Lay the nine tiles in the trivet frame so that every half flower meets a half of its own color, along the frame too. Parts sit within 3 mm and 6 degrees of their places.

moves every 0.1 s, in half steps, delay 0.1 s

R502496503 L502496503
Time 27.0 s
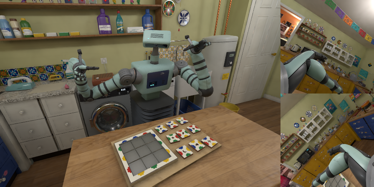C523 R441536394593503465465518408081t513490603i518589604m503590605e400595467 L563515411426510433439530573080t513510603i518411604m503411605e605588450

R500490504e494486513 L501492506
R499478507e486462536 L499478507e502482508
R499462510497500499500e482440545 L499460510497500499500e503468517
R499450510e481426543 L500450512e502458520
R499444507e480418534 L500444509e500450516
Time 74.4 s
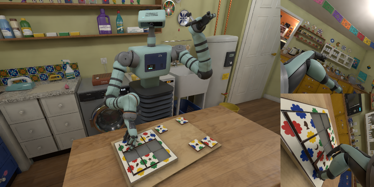C523 R479615362457589485545507411034t513507605i512571605m505537553e444597444 L563488411426510434439530573080t513510603i518411604m503411605e605561461

Rt500496500i500504500m500499503
Rm500499506
R500494504m500499506
R500482504m500500505
R505470501501500497500m500500504
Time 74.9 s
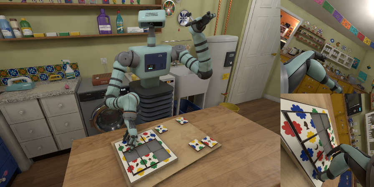C523 R478614363457589485545507411039t513504605i512575605m505536559e444597444 L563488411426510434439530573080t513510603i518411604m503411605e605561461

R529466502503500494500
R556466505505500485500
R584470505510500478500
R605478507512500472500
R614484506513498470500
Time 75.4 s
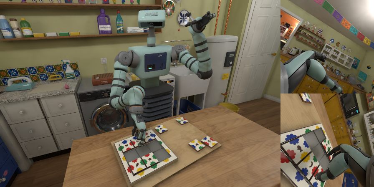C523 R493607363470595491546506411040t513503605i512575605m505536562e453597439 L563488411426510434439530573080t513510603i518411604m503411605e605561461

R614490506513498470500
R612492507513498470500
R612494507513498470500
R611498506513498470500
R611500506513498470500e534478478
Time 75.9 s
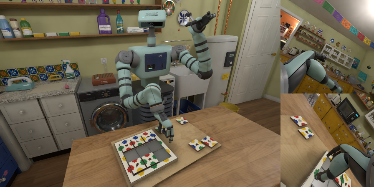C523 R526606365497600503549504413040t513503605i512575605m505536562e473595435 L563488411426510434439530573080t513510603i518411604m503411605e605561461

R612500507513496467500e521474472
R611504506513496467500e525472474
R611508506514498469500e528468472
R610510507514498469500e528464472
R595512506511498471500e529468479
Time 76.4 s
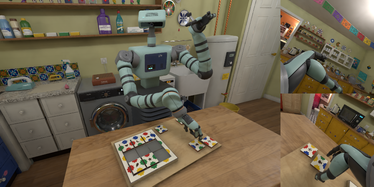C523 R558607366525595518552502415040t513503605i512575605m505536562e483587428 L563488411426510433439530573080t513510603i518411604m503411605e605561461

R578514504509498476500e529472486
R555516503506498483500e523476487
R533516502505500488500e512482489
R514510501e505490493
hold
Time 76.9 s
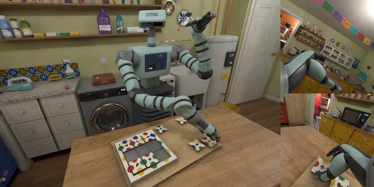C523 R575612367539588526553501416040t513503605i512575605m505536562e489580424 L564488411426510434439530573080t513510603i518411604m503411605e605561461

R498496501499500498500
hold
R499500503
R499512503
R498522501
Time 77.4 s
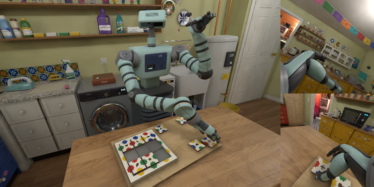C523 R576613367540588525553500416040t513503605i512575605m505536562e489580424 L563488411426510434439530573080t513510603i518411604m503411605e605561461

R498522501
R499518503t500502500i500498500
R498510504t500505500i500496500
hold
R498498501t500504500i500496500
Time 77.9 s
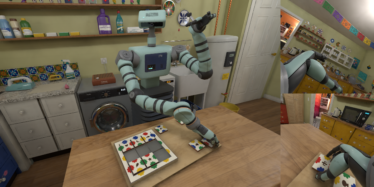C523 R576618367540588525553500416036t513506605i512572605m505536562e490581425 L563488411426510434439530573080t513510603i518411604m503411605e605561461

Rt500503500i500496500
R499496503t500499500i500496500
Rt500501500i501499500
Rt500507500i501494500m500500499
Rt500513499i501489499m500500497
R499494503t501514499i501487499
